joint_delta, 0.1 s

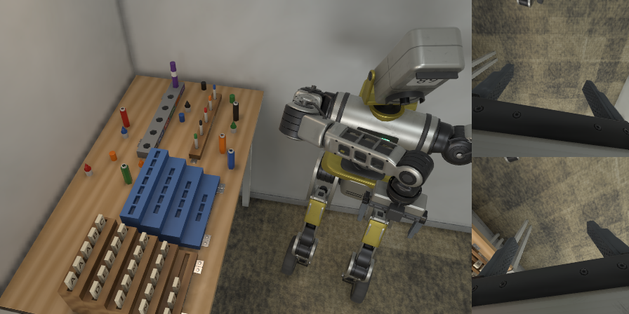R joints 121 -2 -91 71 -60 97 -105, 395 78 326, 0 0 -100, 0 100 0, 110. L joints 12 126 15 113 134 -98 28, 290 342 361, 0 0 -100, 0 100 0, 110. Torso joints 432. Base. Camera 1027 -41 1159, -61 -27 -74, -41 91 0

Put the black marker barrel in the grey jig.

R499500500498500500498500 L496502501499500501500500 B510500479
